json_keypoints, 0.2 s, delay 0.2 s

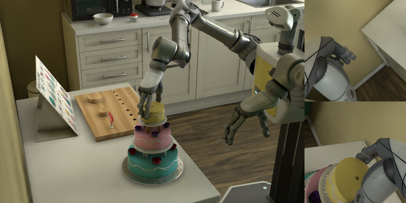R 663 134 266, 0 -1 -100, 72 70 0, 86, tips 11 2 134, 26 105 136, 7 103 135, -11 47 60. L 463 500 344, 1 0 -100, -100 0 -1, 104, tips 9 10 133, 25 -112 135, 6 -113 135, -11 -113 131. Base. Camera 956 1390 947, -20 -87 -45, -97 23 -1
{"right": {"points": [662.8, 135.2, 386.5, 624.9, 97.3, 266.6, 701.1, 171.6, 266.3], "thumb": [10.5, 1.7, 134.2], "index": [25.9, 105.3, 136.0], "middle": [7.0, 103.2, 135.5], "ring": [-11.4, 46.7, 60.2]}, "left": {"points": [462.3, 500.2, 463.6, 401.1, 500.0, 343.3, 524.8, 500.0, 343.9], "thumb": [8.8, 9.9, 133.1], "index": [24.9, -112.5, 134.8], "middle": [6.5, -112.6, 135.3], "ring": [-11.4, -113.2, 131.3]}, "base": [0.0, 0.0, 0.000]}

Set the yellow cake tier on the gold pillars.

{"right": {"points": [662.9, 135.3, 385.0, 622.1, 94.5, 265.3, 704.0, 174.5, 264.8], "thumb": [9.9, -4.4, 133.7], "index": [26.0, 110.1, 135.5], "middle": [7.0, 109.0, 135.5], "ring": [-11.5, 46.2, 61.7]}, "left": {"points": [462.5, 500.1, 463.6, 401.2, 500.0, 343.3, 524.9, 500.0, 343.9]}, "base": [0.2, 0.0, 0.000]}
